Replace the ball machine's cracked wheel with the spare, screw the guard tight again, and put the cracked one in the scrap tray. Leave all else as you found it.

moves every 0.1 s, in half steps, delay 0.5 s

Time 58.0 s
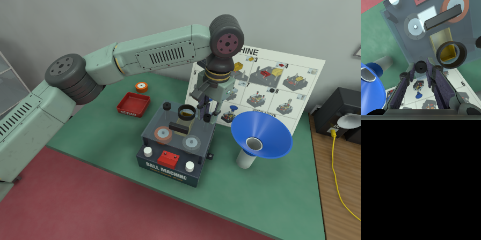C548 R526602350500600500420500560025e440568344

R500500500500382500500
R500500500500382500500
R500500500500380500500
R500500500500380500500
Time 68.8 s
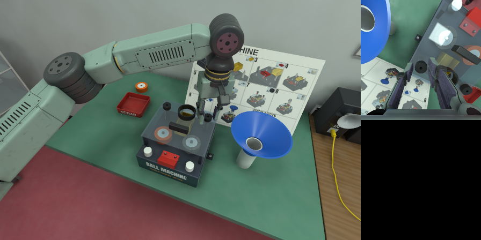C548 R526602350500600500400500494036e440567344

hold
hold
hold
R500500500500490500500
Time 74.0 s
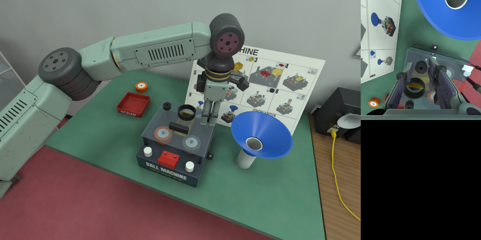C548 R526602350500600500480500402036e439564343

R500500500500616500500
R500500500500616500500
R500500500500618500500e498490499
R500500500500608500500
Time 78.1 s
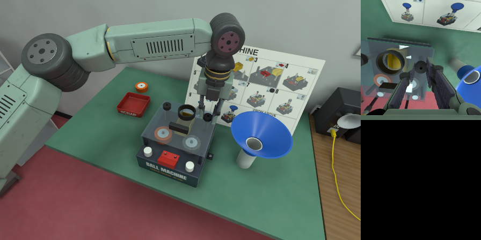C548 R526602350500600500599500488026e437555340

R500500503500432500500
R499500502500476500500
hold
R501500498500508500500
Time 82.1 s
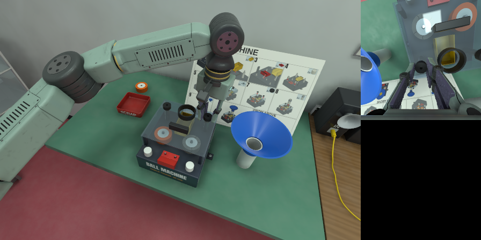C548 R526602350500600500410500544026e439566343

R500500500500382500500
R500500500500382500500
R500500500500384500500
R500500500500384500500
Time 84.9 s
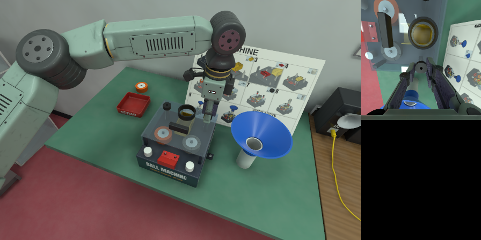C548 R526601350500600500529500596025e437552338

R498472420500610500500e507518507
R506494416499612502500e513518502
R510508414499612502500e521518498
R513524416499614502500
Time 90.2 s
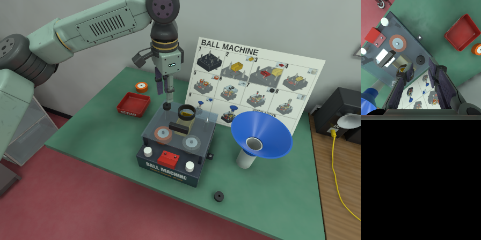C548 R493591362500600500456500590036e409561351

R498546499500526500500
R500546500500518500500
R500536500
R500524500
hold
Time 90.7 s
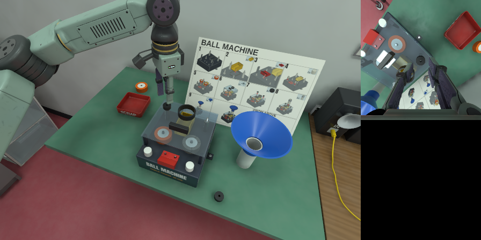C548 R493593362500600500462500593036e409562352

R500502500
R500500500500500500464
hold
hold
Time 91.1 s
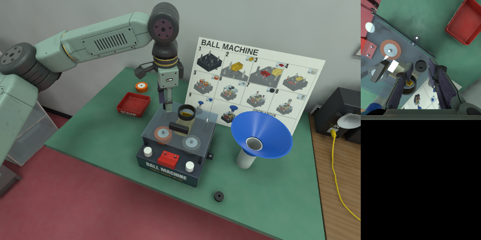C548 R493602362500600500473500596036e407567354

hold
hold
hold
hold
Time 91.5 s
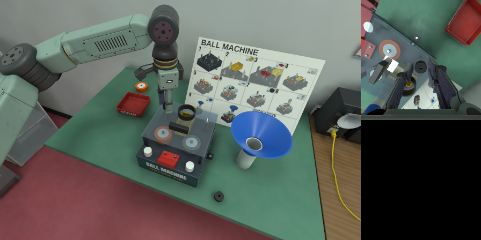C548 R493602362500600500473500596033e407568354

hold
R499500502500450500500
R499500502500402500500
R499500502500382500500
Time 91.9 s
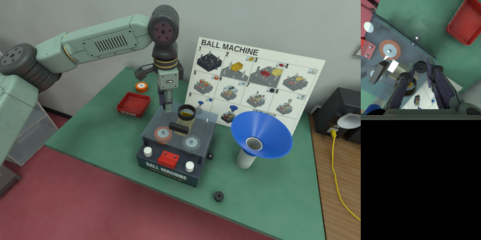C548 R493602362500600500473500596026e407568354

R499500502500382500500
R499500502500378500500
R500500500500380500500
R500500500500380500500
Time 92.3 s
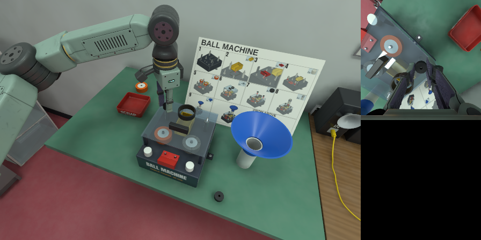C548 R493602362500600500451500587025e407567354

R500500500500382500500
R500500500500382500500
R500500500500380500500e496482492
R500500500500380500500e497494498
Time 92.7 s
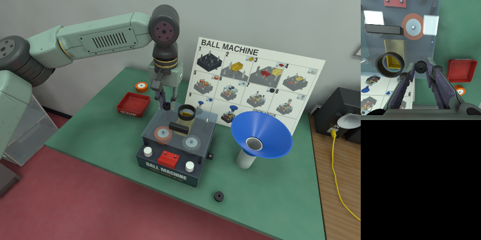C548 R493602362500600500402500517025e406562352

R500500500500382500500e498496499
R500500500500384500500e497502500
R500500500500380500500
R500500500500380500500e499504502
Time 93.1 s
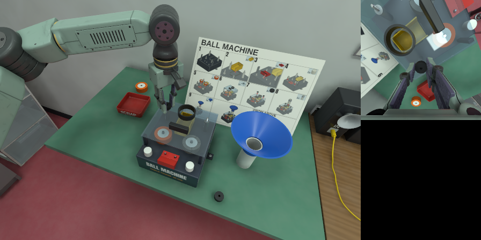C548 R493602362500600500424500435025e405557350

R500500500500382500500
R500500500500382500500e500506503
R502500501500382500500e503506502
R502500501500378500500e502502501
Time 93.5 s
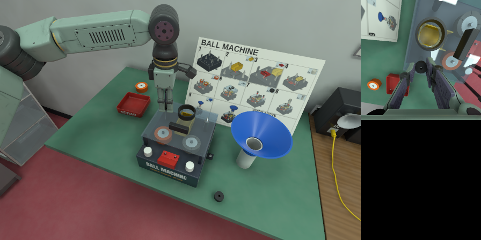C548 R493602362500600500502500400025e405556350

R502500501502380501500e502502501
R502500501502384501500
R502500501500382500500e501498498
R502500501500380500500e501500498
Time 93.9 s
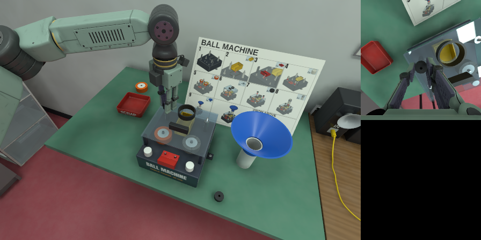C548 R493602362500600500578500437025e405556350

R502500501500378500500e502502501
R502502501500380500500e502500501
R500502503500390500511
R500502503500432500500
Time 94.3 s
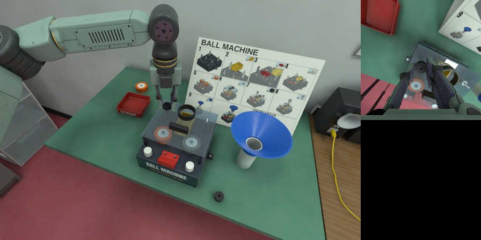C548 R493602362500600500598500520025e405556350

R502500501500472500500
hold
R500500500500508500500
R500500500500548500500
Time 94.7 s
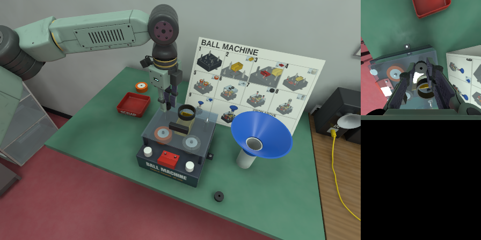C548 R493602362500600500547500588025e405556350

R500500500500592500500
R500500500500614500500e505532513
R500500500502614501500
R500502500502618501500
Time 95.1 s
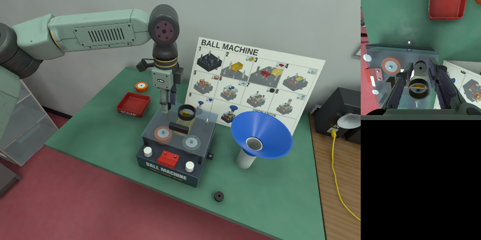C548 R493602362500600500528500596037e405554349

R500500500500618500500
R498500499500616500500
R500500500500616500500
R500500500500618500500
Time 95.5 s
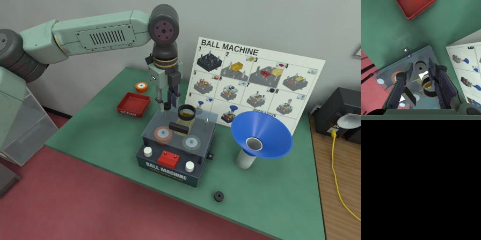C548 R493602362500600500581500559037e405558351

R500500500500618500500e502504501
R500500500500618500500
R500500500500618500500
R500502500500616500500e500492497
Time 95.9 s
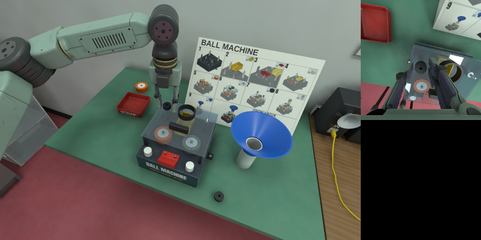C548 R493602362500600500597500477037e406563353

R500502500500618500500
R500498500500616500500
R500500500500616500500e498496499
R500502500500616500500
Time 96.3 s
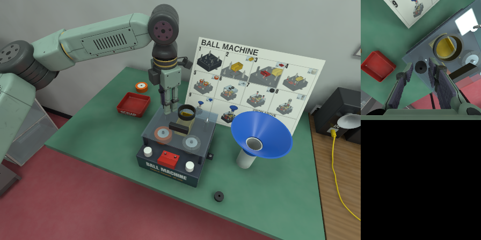C548 R493602362500600500545500411037e406566353

R500498500500618500500
R502500501500616500500e498494499
R500502500500616500500e495488497
R498498499500618500500
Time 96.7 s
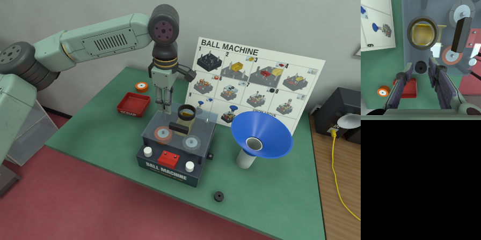C548 R493602362500600500461500408037e407566354

R500500500500618500500e500502500
R502500501500618500500e497492498
R500500500500610500487
R500498500500570500500
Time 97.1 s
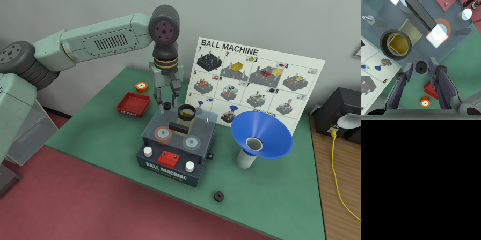C548 R493603363500600500405500470037e407566353

R500500500500526500500
hold
R500500500500492500500
R500500500500450500500
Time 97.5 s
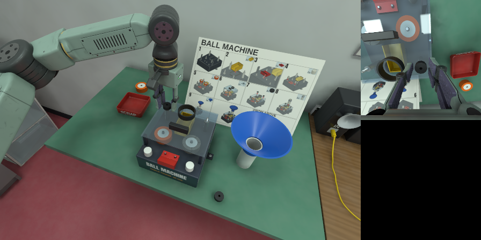C548 R493602362500600500415500553036e406565353

R500500500500408500497
R500500500500386500500
R500500500500384500500
R500500500500382500500
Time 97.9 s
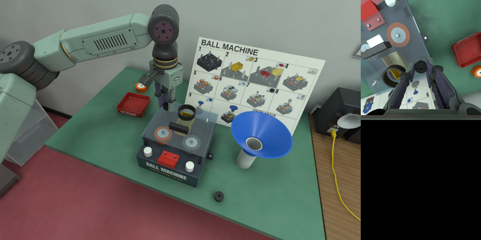C548 R493602362500600500428500569026e407566354

R500500500500384500500
R500500500500382500500
R500500500500382500500
R500500500500384500500e500494497
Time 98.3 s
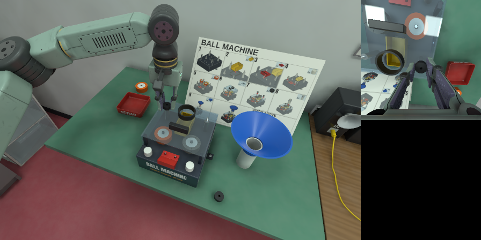C548 R493602362500600500400500509026e406563353

R501500498500382500500
R501500498500384500500e500500500
R501500498500382500500e500500500
R502500501500384500500e497502500
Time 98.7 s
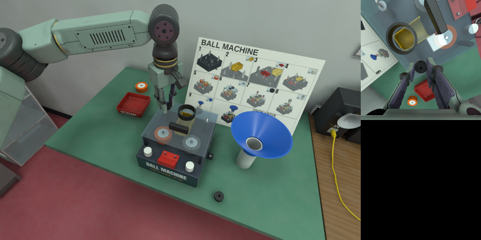C548 R493602362500600500428500430026e405557350

R502500501501382498500e499502502
R502500501501382498500e498498499
R502500501500380500500e502504501
R502500501500382500500
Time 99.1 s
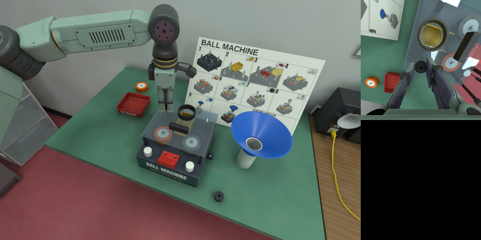C548 R493602362500600500506500400026e405556350

R502500501500382500500e500498500
R502500501500384500500e500504503
R500500503500382500500e500500500
R500500503502384501500e500502500
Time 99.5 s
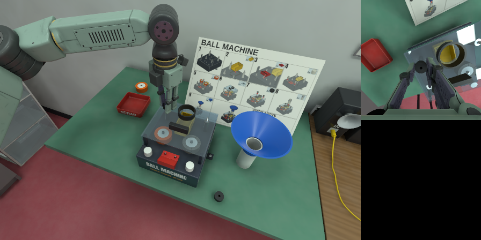C548 R493602362500600500580500440026e405556350

R500500503502384501500
R500500503502380501500
R499500502502388501500e497474488
R499500502500430500500
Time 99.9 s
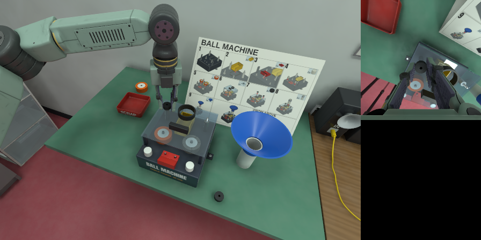C548 R493602362500600499597500523026e405556350

R499500502500474500500
hold
hold
R499500502502502501510
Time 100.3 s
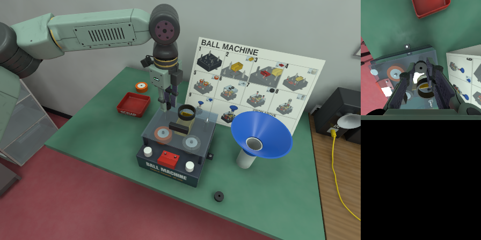C548 R493602362500600500546500589026e405553349

hold
hold
hold
R500500500500508500500
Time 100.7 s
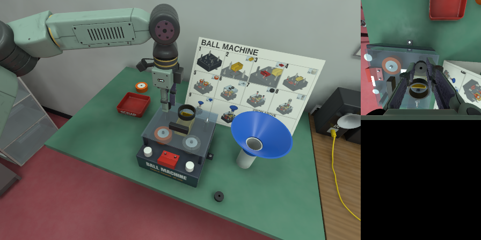C548 R493602362500600499527500596026e405552348

R500500500500548500500
R500502500500592500500
R501502498500612500500
R501500498500616500500
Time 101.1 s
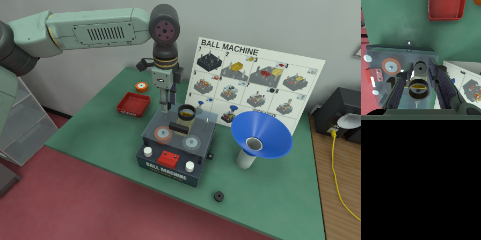C548 R493602362500600500527500596036e405552348

R500500500500614500500
R500500500500616500500
R500500500500618500500
R500500500500616500500e507530510
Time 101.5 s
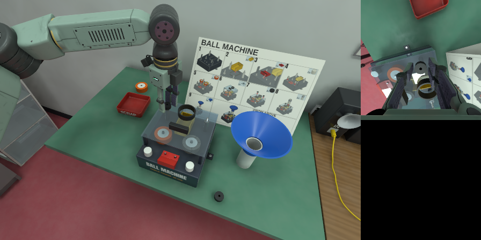C548 R493602362500600500567500574036e405554349

R499500502500616500500
R500500500500616500500
R501500498500616500500e505510503
R500500500500616500500e498496499
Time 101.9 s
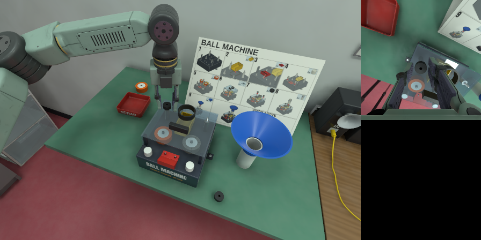C548 R493602362500600500600500497036e405560351

R500502500500618500500
R500500500500616500500e502504501
R500500500500616500500e501494498
R500500500500618500500
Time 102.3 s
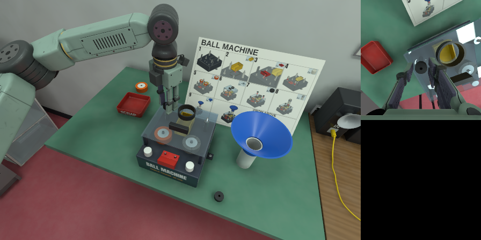C548 R493602362500600500563500423036e406565353

R500500500500618500500
R500500500500616500500e497494498
R500500500500618500500
R500498500501618498500
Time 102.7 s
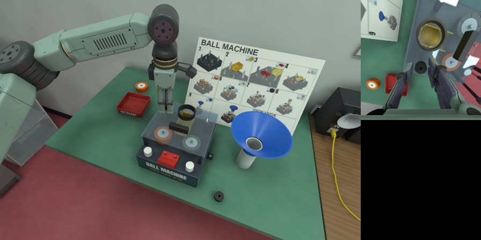C548 R493602362500600500482500402036e407566354

R502502501500616500500e497494498
R500502500500618500500
R498498499500616500500
R500500500500608500487e497492498
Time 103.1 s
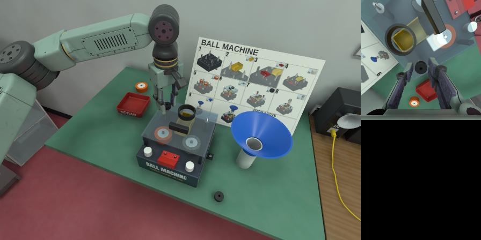C548 R493602362500600500413500450036e407566353

R502500501500570500500
R500496500500524500500
hold
R500500500500500500500
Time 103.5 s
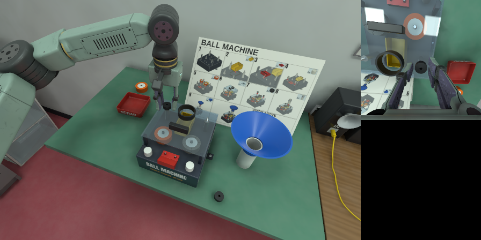C548 R493602362500600500406500534036e406565353

hold
R500500500500492500500
R499500502500452500500
R499500502500408500500e494474491
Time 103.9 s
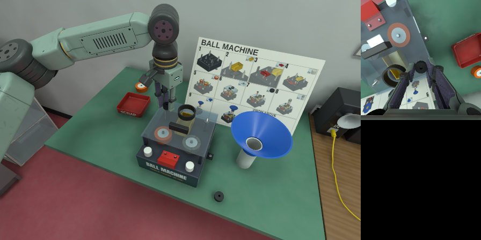C548 R493602362500600500428500569026e406565353

R500500500500386500500
R500500500500382500500
R500500500500384500500
R500500500500382500500
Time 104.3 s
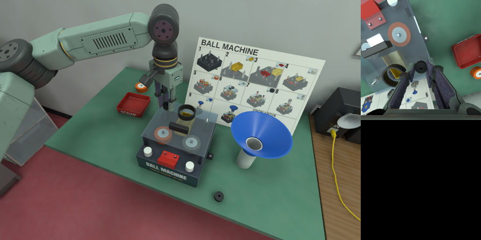C548 R493602362500600500424500565026e406564353

R500500500499382502500e499488494
R500500500499384502500e501496498
R500500500500384500500e500500500
R500500500500384500500e499502502
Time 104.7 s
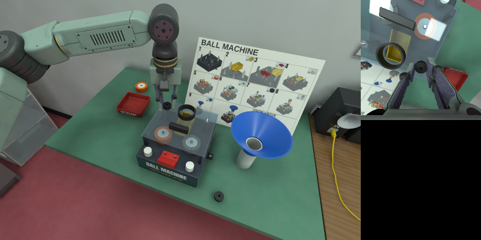C548 R493602362500600500401500489026e405559351

R500500500500384500500e498498499
R500500500500382500500e499504502
R500500500500382500500
R500500500500384500500e500504503
